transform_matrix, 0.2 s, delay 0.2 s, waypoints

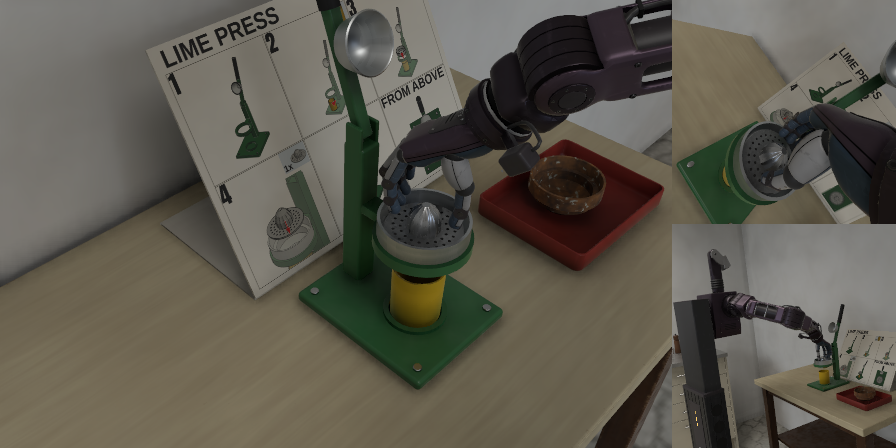R 454 -303 162, 0 0 -100, 98 19 0, 49, tips 13 9 105, 18 70 105, 3 70 106, -11 70 102, -23 72 92. Base. Camera 191 207 630, 45 -61 -65, -80 -59 0
matrix: -0.190 0.982 0.001 0.454 0.982 0.190 0.002 -0.303 0.002 0.001 -1.000 0.162; gripper: 0.049; thumb: 0.013 0.009 0.105; index: 0.018 0.070 0.105; middle: 0.003 0.070 0.106; ring: -0.011 0.070 0.102; little: -0.023 0.072 0.092
base: 0.000 0.000 0.000

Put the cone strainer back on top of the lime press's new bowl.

matrix: -0.188 0.982 -0.001 0.412 0.982 0.188 0.005 -0.297 0.005 0.000 -1.000 0.222; thumb: 0.013 0.008 0.105
base: 0.001 0.000 0.000
